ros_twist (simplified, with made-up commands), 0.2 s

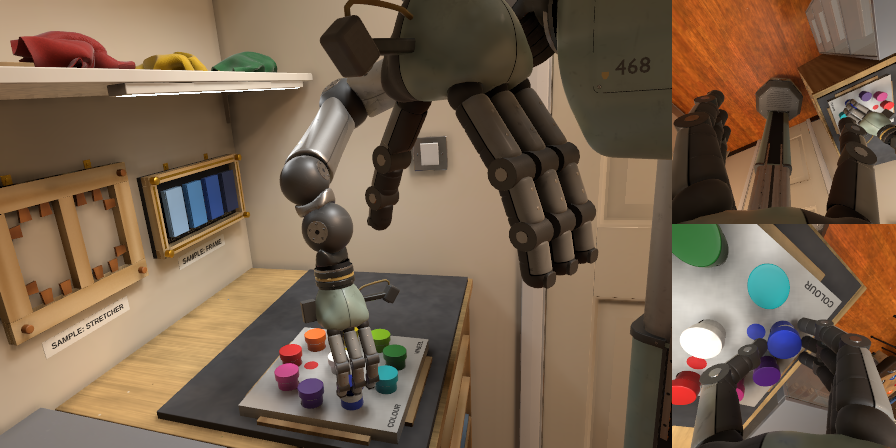R 362 -337 939, 5 16 -99, 31 94 17, 38, tips 0 -28 145, 23 24 146, 0 28 147, -23 24 146. L 484 -25 1264, 0 0 -100, 0 -100 0, 126, tips 0 76 145, 23 -74 147, 0 -74 147, -23 -74 147. Base. Camera 724 174 1357, -56 -79 -27, -80 60 -9

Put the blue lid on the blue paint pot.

right_twist: {linear: {x: 0.008, y: 0.024, z: -0.011}, angular: {x: 0.02, y: 0.01, z: 0.00}}
right_gripper: {position: 0.023}
right_thumb: {thumb_x: 0.000, thumb_y: 0.000, thumb_z: 0.000}
right_index: {index_x: 0.000, index_y: 0.000, index_z: 0.000}
right_middle: {middle_x: 0.000, middle_y: 0.000, middle_z: 0.000}
right_ring: {ring_x: 0.000, ring_y: 0.000, ring_z: 0.000}
left_twist: {linear: {x: 0.002, y: 0.002, z: -0.001}, angular: {x: 0.00, y: 0.00, z: 0.00}}
left_gripper: {position: 0.126}
left_thumb: {thumb_x: 0.000, thumb_y: 0.000, thumb_z: 0.000}
left_index: {index_x: 0.000, index_y: 0.000, index_z: 0.000}
left_middle: {middle_x: 0.000, middle_y: 0.000, middle_z: 0.000}
left_ring: {ring_x: 0.000, ring_y: 0.000, ring_z: 0.000}
cmd_vel: {linear: {x: 0.000, y: 0.000}, angular: {z: 0.00}}
